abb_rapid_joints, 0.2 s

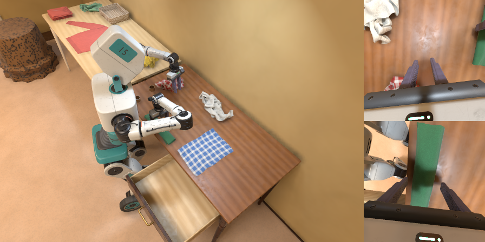R joints 97 12 -107 120 -92 74 0, 290 -4 818, 0 0 -100, 95 30 0, 100. L joints 87 49 -80 102 -89 88 -7, 485 202 911, 9 -14 -99, -86 -51 -1, 36. Torso joints 307. Base. Camera 51 -1027 2118, 23 60 -77, 94 -33 3
T_ROB_R: MoveAbsJ [96.8,11.7,-106.5,119.7,-91.7,73.5,-0.2], vmax, fine, tool0;
T_ROB_R: g_MoveTo 99.7;
T_ROB_L: MoveAbsJ [87.1,49.5,-79.8,102.5,-89.4,88.4,-6.7], vmax, fine, tool0;
T_ROB_L: g_MoveTo 36.2;
Set_torso [306.6];
Set_base [0.0,0.0,0.0];

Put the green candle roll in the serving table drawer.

T_ROB_R: MoveAbsJ [95.4,11.5,-108.1,119.3,-94.0,72.5,0.2], vmax, fine, tool0;
Set_base [-0.3,0.0,0.0];
